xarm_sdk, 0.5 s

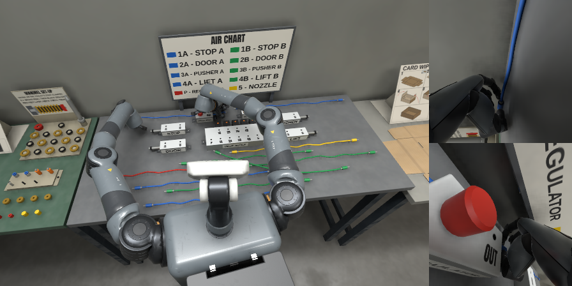R 719 -195 3, -10 -48 -87, 91 -40 11, 0, tips 14 37 105, 25 57 108, 6 45 64, -13 42 57. L 819 379 7, 22 73 -64, -97 8 -23, 8, tips 17 -31 108, 26 -69 109, 6 -44 75, -13 -40 67. Base. Camera -154 46 854, 62 -13 -77, -23 -97 -3
right.set_servo_cartesian([719.0, -195.1, 2.6, 172.5, 28.5, 62.4])
right.set_gripper_position(0)
right.move_thumb(14.3, 36.6, 105.1)
right.move_index(24.9, 57.4, 107.7)
right.move_middle(5.6, 44.9, 63.9)
right.move_ring(-13.5, 42.0, 56.9)
left.set_servo_cartesian([819.4, 378.8, 7.2, -160.2, 46.8, -80.1])
left.set_gripper_position(75)
left.move_thumb(17.0, -31.3, 107.7)
left.move_index(25.9, -68.7, 109.2)
left.move_middle(5.6, -43.8, 75.3)
left.move_ring(-13.1, -40.5, 66.6)
base.move(0.0, 0.0, 0.0)

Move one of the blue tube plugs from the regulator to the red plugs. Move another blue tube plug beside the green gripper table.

right.set_servo_cartesian([717.8, -194.9, -2.7, 173.0, 28.9, 62.9])
right.move_thumb(20.7, 54.3, 96.8)
right.move_index(22.9, 37.1, 94.0)
right.move_middle(5.6, 44.9, 62.9)
right.move_ring(-13.5, 43.0, 55.9)
left.set_servo_cartesian([820.2, 378.7, 6.5, -160.2, 46.9, -80.2])
left.set_gripper_position(29)
left.move_thumb(17.1, -32.8, 107.4)
left.move_index(25.6, -60.5, 109.0)
left.move_middle(5.6, -43.8, 74.3)
left.move_ring(-13.2, -40.5, 66.6)
base.move(0.1, 0.0, 0.0)
